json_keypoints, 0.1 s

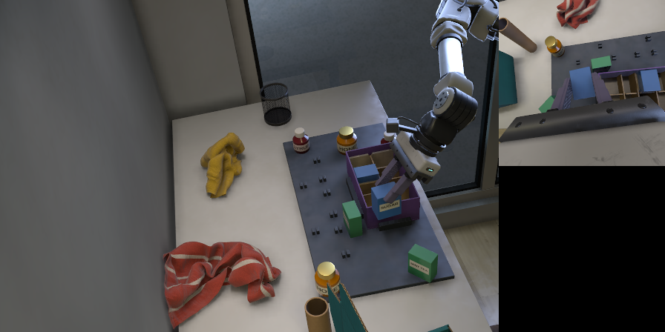R 762 -64 162, 63 -13 -76, -20 -98 0, 37. Base. Camera 1277 730 1094, -21 -73 -65, -90 41 -16
{"arm": {"points": [686.2, -47.9, 254.0, 767.8, -36.0, 162.2, 756.2, -91.8, 162.4]}, "base": [0.0, 0.0, 0.000]}

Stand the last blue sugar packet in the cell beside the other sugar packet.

{"arm": {"points": [658.4, -84.9, 263.6, 740.1, -77.4, 171.9, 727.0, -130.7, 172.2]}, "base": [0.2, 0.0, 0.000]}
